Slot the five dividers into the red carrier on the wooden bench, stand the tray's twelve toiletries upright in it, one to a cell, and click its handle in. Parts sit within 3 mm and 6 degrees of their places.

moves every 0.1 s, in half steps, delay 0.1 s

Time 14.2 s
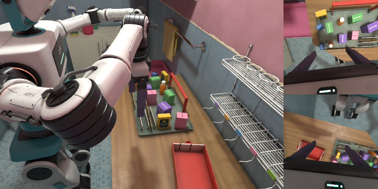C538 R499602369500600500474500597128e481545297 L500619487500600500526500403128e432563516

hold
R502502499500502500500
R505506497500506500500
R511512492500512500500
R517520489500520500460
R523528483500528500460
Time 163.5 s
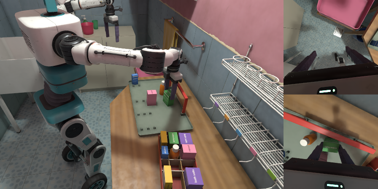C538 R546657452500600500540500408062e513568388 L446619579500600500565500424128e371563575

R501456497
R500440491
R498434462500504500500
R497438431500508500500
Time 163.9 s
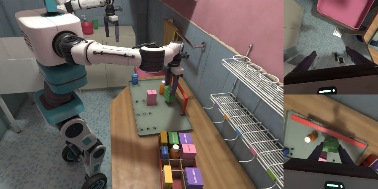C538 R545645448501600500539500408062e511565382 L446619579500600500565500424128e371563575

R495452410501510502500
R495466401499510503500
R495476396498510501500
R495482396498510501500
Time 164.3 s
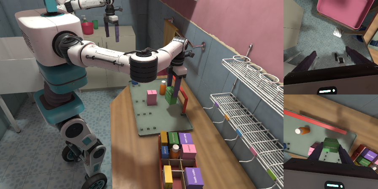C538 R544637427500600500532500405062e502566365 L446619579500600500565500424128e371563575

R496486394498510501500
R496488394498510501500
R495490392500510500500
R496490394500510500500
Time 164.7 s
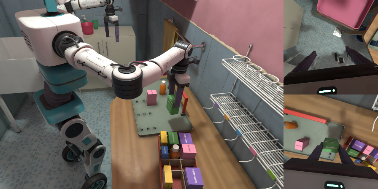C538 R543634404500600501525500403062e490570350 L446619579500600500565500424128e371563575

R496490394498512501500e447528460
R496488394498512501500
R496490394498510501500
R495490392498510501500
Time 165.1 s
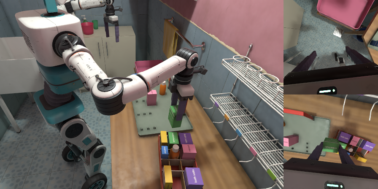C538 R542632381500600501517501401062e478576342 L446619579500600500565500424128e371563575

R494490395498510501500
R496490394498510501500e464518483
R496490394498510501500e467510486
R496490394500512500500e469490485
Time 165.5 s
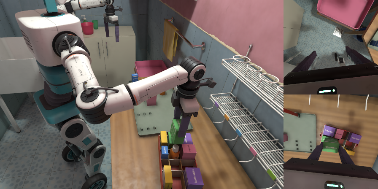C538 R541629358500600501509501400062e470579338 L446619579500600500565500424128e371563575

R496492394497512499500e475480486
R496496395497510499500e481482490
R496506407497508499500e490492494
R497516422498508501500e495500498
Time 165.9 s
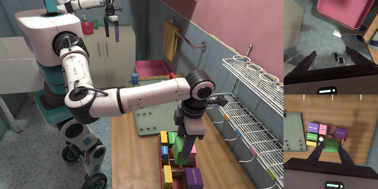C538 R539629335500600500501500400062e466575335 L446619579500600500565500424128e371563575

R499524451
R499526473499502498500
R499518489
R501506497
